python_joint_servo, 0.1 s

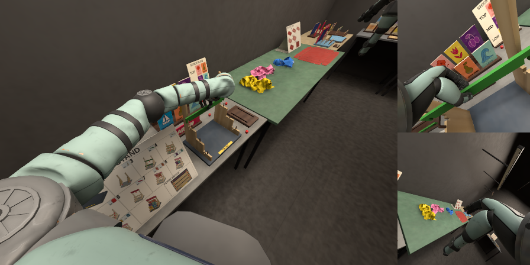R joints 140 74 -119 100 83 -50 82, 589 -244 567, 49 0 -87, 87 0 49, 81, tips 13 -10 103, 18 89 104, 3 90 105. L joints 81 24 -70 55 86 -120 156, 631 155 222, 10 -2 -99, -37 -93 -1, 2, tips 13 -29 104, 20 -43 105, 5 -46 105. Torso joints 332. Base. Head 17 46. Camera 94 23 659, 62 20 -75, 30 -96 -1
right.servo_j([2.435, 1.298, -2.084, 1.748, 1.443, -0.875, 1.430])
right.gripper.move(0.081)
right.move_thumb(0.013, -0.010, 0.103)
right.move_index(0.018, 0.089, 0.104)
right.move_middle(0.003, 0.090, 0.105)
left.servo_j([1.414, 0.427, -1.216, 0.958, 1.498, -2.088, 2.714])
left.gripper.move(0.002)
left.move_thumb(0.013, -0.029, 0.104)
left.move_index(0.020, -0.043, 0.105)
left.move_middle(0.005, -0.046, 0.105)
torso.move(0.332)
base.move(0.000, 0.000, 0.000)
head.move(0.300, 0.808)

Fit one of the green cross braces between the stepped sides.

right.servo_j([2.434, 1.297, -2.084, 1.748, 1.443, -0.874, 1.430])
left.servo_j([1.412, 0.428, -1.217, 0.956, 1.495, -2.084, 2.710])
left.gripper.move(0.000)
left.move_thumb(0.013, -0.037, 0.102)
left.move_index(0.019, -0.037, 0.103)
left.move_middle(0.005, -0.043, 0.104)
head.move(0.298, 0.806)
